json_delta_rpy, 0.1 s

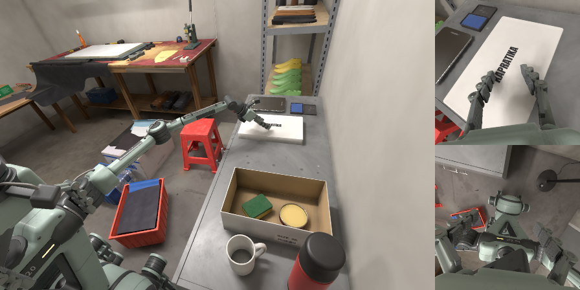R 330 50 337, 0 0 -100, 0 -100 0, 116. L 586 862 62, 58 43 -69, 60 -80 0, 61. Camera 679 2 665, -30 70 -65, 95 30 -12

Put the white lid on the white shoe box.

{"left": {"position": {"x": 0.5, "y": 0.1, "z": -2.4}}}
